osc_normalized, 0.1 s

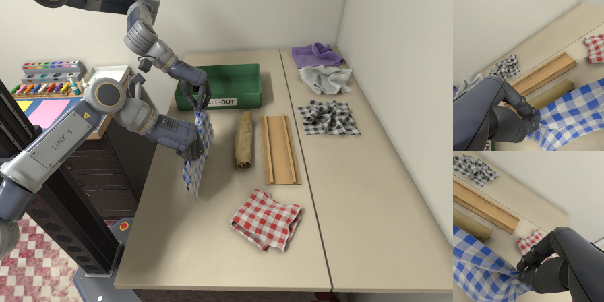R 462 -116 165, 8 12 -99, 100 -2 8, 0, tips 14 40 125, 24 50 126, 6 51 125, -10 43 56, -22 42 51. L 464 81 166, 9 -12 -99, -100 0 -9, 0, tips 16 -39 125, 23 -46 124, 7 -52 125, -10 -43 56, -22 -42 50. Base. Camera 602 -599 641, -8 71 -70, 100 4 -7

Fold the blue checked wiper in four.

[0.000, 0.000, 0.000, 0.000, 0.000, 0.000, 1.00, 0.000, 0.000, 0.000, 0.000, 0.000, 0.000, 0.000, 0.000, 0.000, 0.000, 0.000, 0.000, 0.000, 0.000, 0.000, 0.000, 0.000, 0.000, 0.000, 0.000, 0.000, 1.00, 0.000, 0.000, 0.000, 0.000, 0.000, 0.000, 0.000, 0.000, 0.000, 0.000, 0.000, 0.000, 0.000, 0.000, 0.000, 0.000, 0.000, 0.000]
